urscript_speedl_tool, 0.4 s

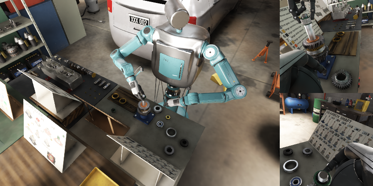R -13 869 758, 50 87 -4, -9 0 -100, 17, tips 16 25 124, 15 68 125, 7 45 63. L 188 973 768, -5 89 46, 99 0 10, 59, tips 15 5 125, 15 -94 127, 6 -44 74. Base. Camera 1105, -3 74 68, 100 4 0

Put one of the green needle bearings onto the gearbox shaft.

speedl(in_tool([-0.052, -0.001, 0.087, 0.00, 0.00, 0.00]), a=5) # right
rq_move(250) # right
set_thumb([0.000, 0.000, 0.000]) # right
set_index([0.000, 0.000, 0.000]) # right
set_middle([0.000, 0.000, 0.000]) # right
speedl(in_tool([0.000, 0.000, 0.000, 0.00, 0.00, 0.00]), a=5) # left
rq_move(97) # left
set_thumb([0.000, 0.000, 0.000]) # left
set_index([0.000, 0.000, 0.000]) # left
set_middle([0.000, 0.000, 0.000]) # left
set_base([0.000, 0.000, 0.000])
